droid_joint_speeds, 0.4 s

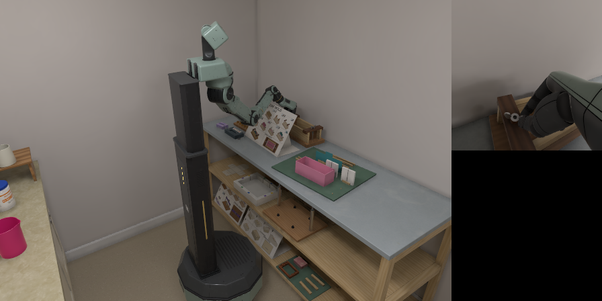R joints -34 45 64 -32 -79 79, 783 354 146, 26 26 -93, 75 -66 3, 0, tips 20 48 148, 22 65 150, 8 54 75, -13 52 68. Torso joints 671. Base. Camera -575 -1562 1080, 35 81 -47, 91 -42 -5

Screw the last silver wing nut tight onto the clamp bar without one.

[-0.13, 0.28, -0.55, -0.31, -0.27, 0.78, 1.00, 0.000, 0.000, 0.000, 0.000, 0.000, 0.000, 0.000, 0.000, 0.000, 0.000, 0.000, 0.000, 0.000, 0.000, 0.000, 0.000]
